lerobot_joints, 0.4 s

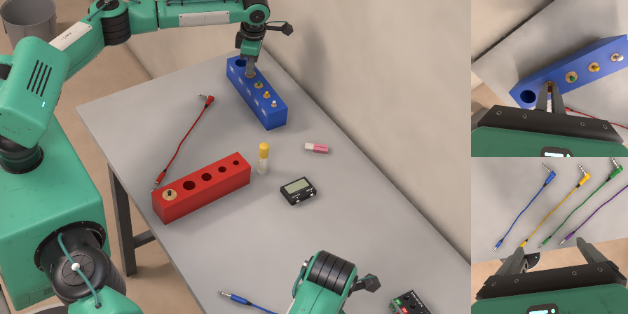R joints 104 88 -93 120 -84 99 -148, 425 -474 965, 0 0 -100, 0 -100 0, 110. L joints 86 34 -83 57 85 -92 -17, 763 328 884, -1 0 -100, -65 -76 1, 9. Torso joints 545. Base. Camera -81 -957 2205, 36 57 -74, 87 -50 4
{"right_j1.pos": 103.9, "right_j2.pos": 88.3, "right_j3.pos": -92.6, "right_j4.pos": 119.7, "right_j5.pos": -84.0, "right_j6.pos": 99.4, "right_j7.pos": -148.1, "right_grip.pos": 100, "left_j1.pos": 85.8, "left_j2.pos": 33.9, "left_j3.pos": -82.9, "left_j4.pos": 57.4, "left_j5.pos": 84.6, "left_j6.pos": -92.4, "left_j7.pos": -17.3, "left_grip.pos": 8, "t1.pos": 545.4, "forward.pos": 0.0, "left.pos": 0.0, "turn_left.pos": 0.0}

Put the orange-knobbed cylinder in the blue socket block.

{"right_j1.pos": 103.9, "right_j2.pos": 88.2, "right_j3.pos": -92.6, "right_j4.pos": 119.7, "right_j5.pos": -84.0, "right_j6.pos": 99.5, "right_j7.pos": -148.0, "right_grip.pos": 100, "left_j1.pos": 85.6, "left_j2.pos": 33.8, "left_j3.pos": -83.1, "left_j4.pos": 57.1, "left_j5.pos": 84.7, "left_j6.pos": -91.9, "left_j7.pos": -17.4, "left_grip.pos": 25, "t1.pos": 545.0, "forward.pos": 0.0, "left.pos": 0.0, "turn_left.pos": 0.0}
